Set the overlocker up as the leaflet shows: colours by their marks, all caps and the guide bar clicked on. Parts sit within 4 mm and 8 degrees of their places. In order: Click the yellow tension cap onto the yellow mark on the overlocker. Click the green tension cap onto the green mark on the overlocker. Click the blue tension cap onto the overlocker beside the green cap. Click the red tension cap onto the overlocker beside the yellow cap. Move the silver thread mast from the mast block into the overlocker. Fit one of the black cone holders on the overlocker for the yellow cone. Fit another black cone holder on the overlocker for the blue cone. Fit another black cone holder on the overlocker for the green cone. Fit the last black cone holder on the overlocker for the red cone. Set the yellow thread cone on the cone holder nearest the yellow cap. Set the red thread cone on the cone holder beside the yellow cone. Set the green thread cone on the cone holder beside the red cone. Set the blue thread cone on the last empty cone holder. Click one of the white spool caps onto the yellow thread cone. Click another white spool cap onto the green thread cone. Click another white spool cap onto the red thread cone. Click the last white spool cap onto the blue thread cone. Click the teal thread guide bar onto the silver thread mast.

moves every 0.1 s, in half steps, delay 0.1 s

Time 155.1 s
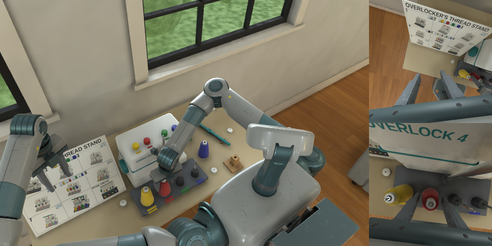C546 R487779414490598515582500557064e542684467 L405703369500600500552500586058e413663289

R502496499
R502484499
R503466501e503474501
R507432503e513446506
R512400507
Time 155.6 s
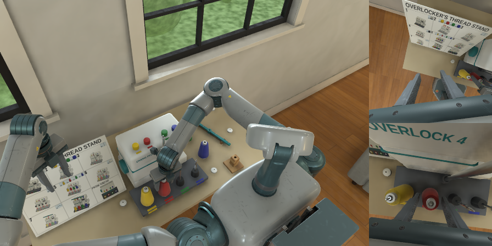C546 R487778414491598515582500557064e543682467 L405703369500600500552500586058e413663289

R524376515
R535366528
R553372544
R568386563500500500503
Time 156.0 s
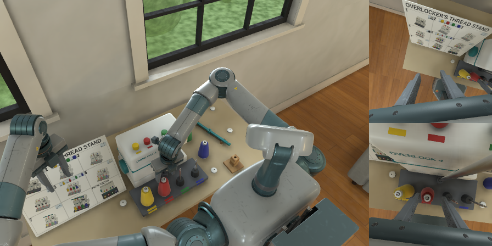C546 R490758417490598515582500557064e551666470 L405703369500600500552500586058e413663289

R580402582
R586416595
R585426605e639462552
R581432610499500498503e643468547
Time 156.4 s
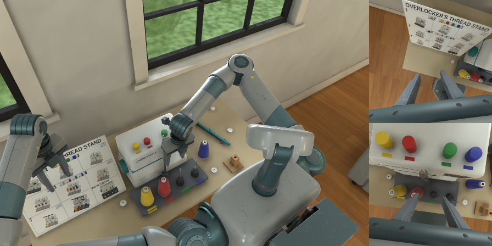C546 R502743429490598515582500557067e571658479 L405703369500600500552500586058e413663289

R577438614
R576442620498500497500
R570452626495500496500
R566462631494500494500
